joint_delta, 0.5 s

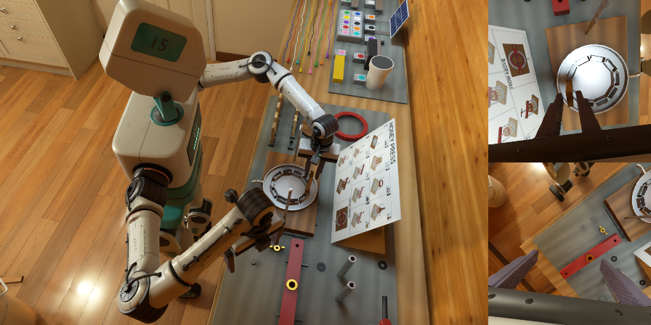R joints 136 69 -103 107 115 -113 93, 360 -360 319, 0 0 -100, 79 61 0, 128. L joints 110 1 -113 58 -61 82 -47, 549 8 172, 1 1 -100, -99 13 -1, 27. Torso joints 398. Base. Camera 365 -685 1178, -5 58 -81, 100 9 0

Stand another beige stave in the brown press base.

R501500500500500499500500 L572608499689510484561500 B500500500
